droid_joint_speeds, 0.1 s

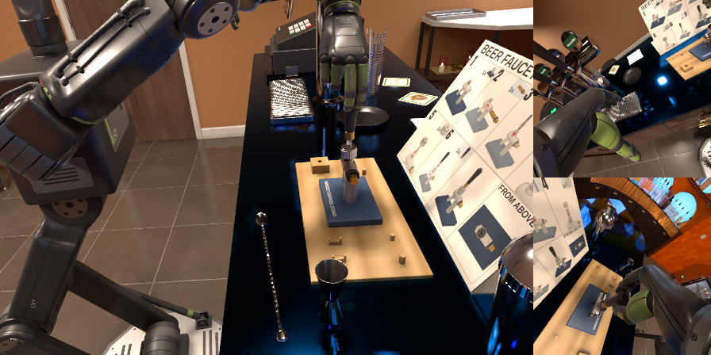R joints 125 3 -128 54 113 -114 134, 546 -158 1170, 0 0 -100, -21 -98 0, 19, tips 15 30 124, 24 63 125, 6 64 125, -10 43 55, -22 42 51. L joints 118 67 -58 127 101 -110 61, 322 262 1250, 0 0 -100, -100 0 0, 96, tips 15 12 123, 21 -106 124, 4 -106 125, -13 -107 122, -28 -104 102. Torso joints 439. Base. Camera 329 -750 1406, 8 85 -53, 99 -14 -8

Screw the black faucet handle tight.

[0.33, 0.48, 0.24, 1.14, -0.60, 0.75, -0.89, 0.76, 0.000, -0.028, 0.001, -0.001, 0.027, 0.002, 0.000, 0.027, 0.001, 0.000, 0.000, 0.000, 0.000, 0.000, 0.000, 0.01, -0.01, 0.00, -0.01, 0.00, -0.01, 0.01, 0.00, 0.000, 0.000, 0.000, 0.000, 0.000, 0.000, 0.000, 0.000, 0.000, 0.000, 0.000, 0.000, 0.000, 0.000, 0.000, -0.002, 0.000, 0.000, 0.00]
